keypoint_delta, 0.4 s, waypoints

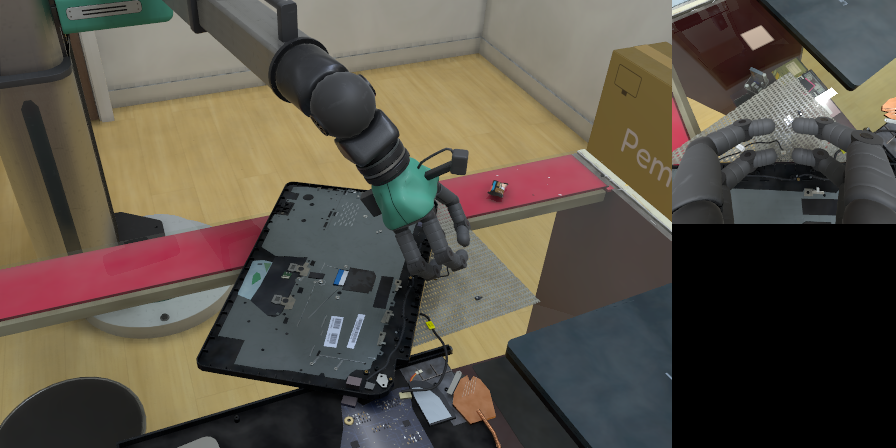R 149 560 644, 57 81 -13, -22 0 -98, 16, tips 18 -16 130, 18 16 130, -18 16 130, -18 -16 130. Camera 602, 0 62 79, 100 0 0

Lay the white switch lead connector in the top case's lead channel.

R533517494439533518437533509t500500500i500500500m500500500r500500500
